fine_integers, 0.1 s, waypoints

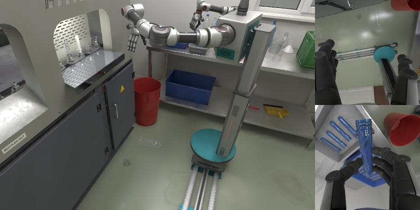R 582 -443 1149, 19 -7 -98, 37 93 0, 18, tips 0 -18 144, 23 17 146, 0 17 147, -23 17 146. L 593 396 1195, 0 0 -100, 0 -100 0, 126, tips 0 76 145, 23 -74 147, 0 -74 147, -23 -74 147. Base. Camera -335 1455 1712, 46 -66 -59, -81 -59 3
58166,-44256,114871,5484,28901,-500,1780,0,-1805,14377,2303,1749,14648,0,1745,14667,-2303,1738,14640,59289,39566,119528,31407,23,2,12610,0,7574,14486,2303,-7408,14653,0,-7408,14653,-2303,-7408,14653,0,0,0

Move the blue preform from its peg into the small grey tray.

57573,-49188,110962,10471,28384,-685,361,0,-250,13708,2303,848,14347,0,913,14426,-2303,974,14405,59305,39513,119530,31417,24,-5,12610,0,7576,14485,2303,-7410,14652,0,-7410,14652,-2303,-7410,14652,7,9,4
